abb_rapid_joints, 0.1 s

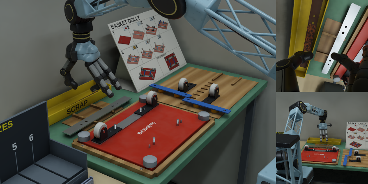R joints -18 59 -33 60 30 69 146, 927 45 103, 0 0 -100, -93 -37 0, 50, tips 0 -37 164, 30 120 161, 0 36 167, -30 115 165. Torso joints 468. Base. Camera -117 961 695, 60 -69 -40, -76 -66 1
MoveAbsJ [-18.2,58.8,-32.9,60.3,30.1,68.6,146.1], vmax, fine, tool0;
g_MoveTo 49.8;
Set_thumb [0.0,-36.9,164.0];
Set_index [30.3,119.8,160.9];
Set_middle [0.0,36.2,167.1];
Set_ring [-30.3,115.4,164.8];
Set_torso [467.7];
Set_base [0.0,0.0,0.0];

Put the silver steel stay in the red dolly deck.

g_MoveTo 138.9;
Set_thumb [0.0,-85.0,177.6];
Set_index [30.3,92.5,177.1];
Set_middle [0.0,83.9,179.5];
Set_ring [-30.3,95.9,176.2];
Set_base [0.2,0.0,0.0];
